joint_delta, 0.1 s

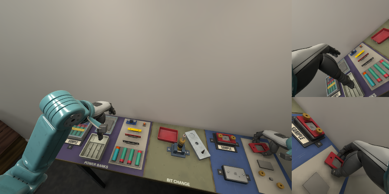R joints 18 34 11 75 47 -63 -29, 500 -480 826, 0 0 -100, 99 15 0, 44, tips 15 14 124, 24 72 126, 6 73 125. L joints 21 28 -16 144 20 -113 35, 387 214 1002, -1 0 -100, -100 0 1, 96, tips 15 12 123, 21 -106 124, 4 -106 125. Torso joints 350. Base. Camera 135 15 1411, 72 13 -69, 18 -98 0

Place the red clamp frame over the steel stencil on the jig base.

R500500500500500500500495t500500500i500494500m500495500 B500500500
